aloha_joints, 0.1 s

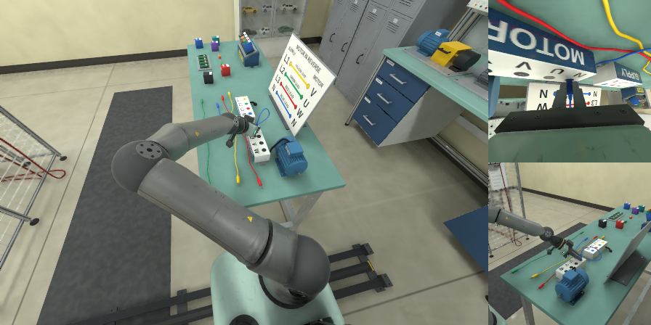R joints -59 62 -69 112 39 14 36, 613 -58 65, 47 -61 -64, 79 61 0, 12. Torso joints 449. Camera 5 134 652, 58 -13 -80, -22 -98 0
[-1.030, 1.091, -1.213, 1.962, 0.687, 0.249, 0.620, 0.11, 0.449]

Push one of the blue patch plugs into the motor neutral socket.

[-1.031, 1.090, -1.214, 1.962, 0.687, 0.250, 0.620, 0.20, 0.449]
